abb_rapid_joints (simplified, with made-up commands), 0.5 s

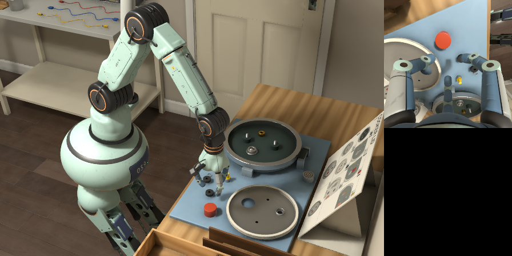R joints 17 20 113 4 40 -149, 414 -125 950, 0 1 -100, -63 77 1, 58, tips 0 -37 147, 32 18 147, -32 18 147. Torso joints 281. Base. Camera 844 -1206 2045, -34 73 -60, 92 40 -3
MoveAbsJ [16.6,20.1,113.0,4.1,39.9,-149.0], v10, fine, tool0;
g_MoveTo 57.6;
Set_thumb [0.0,-36.6,146.7];
Set_index [31.9,18.5,146.8];
Set_middle [-32.0,18.4,146.8];
Set_torso [281.3];
Set_base [0.0,0.0,0.0];

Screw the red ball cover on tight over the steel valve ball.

MoveAbsJ [20.8,22.3,112.2,4.1,38.6,-162.2], v80, fine, tool0;
g_MoveTo 57.7;
Set_thumb [0.0,-36.7,146.6];
Set_index [31.7,18.9,146.7];
Set_middle [-31.8,18.8,146.7];
Set_base [0.0,-0.1,0.0];
